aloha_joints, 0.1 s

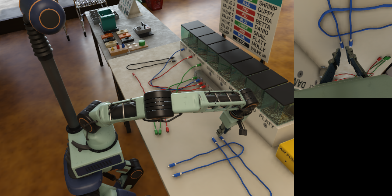R joints 52 59 54 73 -26 73 -101, 573 -144 57, -4 34 -94, -99 -12 0, 22. Torso joints 271. Base. Camera 75 -794 929, 18 75 -63, 94 -32 -10
[0.907, 1.023, 0.934, 1.282, -0.447, 1.273, -1.758, 0.16, 0.271, 0.000, 0.000, 0.000]

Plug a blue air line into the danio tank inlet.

[0.907, 1.026, 0.928, 1.288, -0.451, 1.259, -1.757, 0.16, 0.271, 0.000, 0.000, 0.000]
